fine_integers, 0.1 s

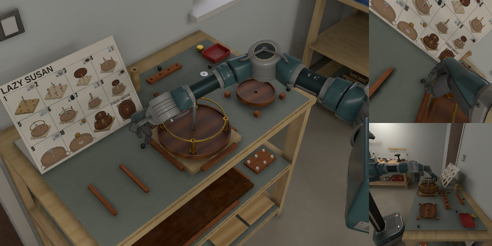R 720 -143 64, -1 1 -100, 87 -50 -1, 11, tips 15 28 124, 15 64 125, 6 43 73, -10 40 65, -21 39 59. Base. Camera 302 715 1066, 22 -68 -70, -95 -30 0
72039,-14279,6404,-27110,-15715,36,1064,1545,2821,12378,1547,6438,12494,590,4332,7302,-977,4014,6531,-2114,3900,5887,0,0,0

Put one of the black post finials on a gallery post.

72426,-14618,5806,-27157,-15740,-66,1380,1549,2659,12451,1440,6752,12554,581,4343,7425,-980,4022,6648,-2102,3909,5916,5,4,-1
